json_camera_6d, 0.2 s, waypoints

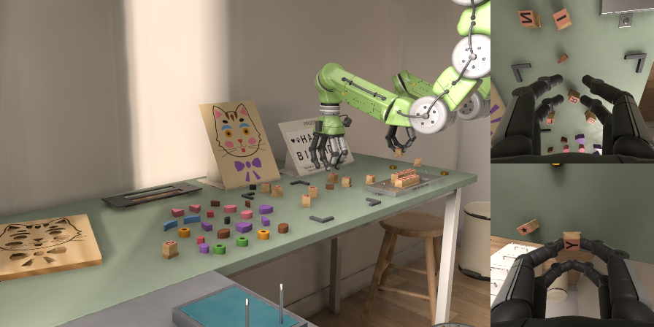R 603 -61 1877, 4 96 27, -81 -13 57, 17, tips 19 -16 146, 18 17 146, -18 5 141, -18 -5 141. L 246 3 1449, 0 98 21, 57 18 -80, 29, tips 19 22 147, 18 -22 147, -18 -22 146, -18 21 146. Base. Camera 1170, 0 -98 -22
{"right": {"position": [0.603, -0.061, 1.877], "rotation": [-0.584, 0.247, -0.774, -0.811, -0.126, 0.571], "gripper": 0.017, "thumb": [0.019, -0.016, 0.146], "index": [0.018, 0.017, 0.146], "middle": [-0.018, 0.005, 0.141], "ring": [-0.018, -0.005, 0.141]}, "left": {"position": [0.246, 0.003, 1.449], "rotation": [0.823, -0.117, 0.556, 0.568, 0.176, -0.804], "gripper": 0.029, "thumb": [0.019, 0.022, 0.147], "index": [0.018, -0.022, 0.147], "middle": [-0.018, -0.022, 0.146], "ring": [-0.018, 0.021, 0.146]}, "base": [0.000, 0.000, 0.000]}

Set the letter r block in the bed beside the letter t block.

{"right": {"position": [0.583, -0.084, 1.839], "rotation": [-0.311, 0.275, -0.910, -0.950, -0.065, 0.305], "gripper": 0.003, "thumb": [0.019, 0.008, 0.134], "index": [0.018, -0.018, 0.127], "middle": [-0.018, -0.016, 0.128], "ring": [-0.018, 0.015, 0.129]}, "left": {"position": [0.235, 0.006, 1.441], "rotation": [0.862, -0.094, 0.498, 0.506, 0.185, -0.842], "gripper": 0.028, "thumb": [0.019, 0.022, 0.147], "index": [0.018, -0.023, 0.147], "middle": [-0.018, -0.021, 0.146], "ring": [-0.018, 0.021, 0.146]}, "base": [0.000, 0.000, 0.000]}
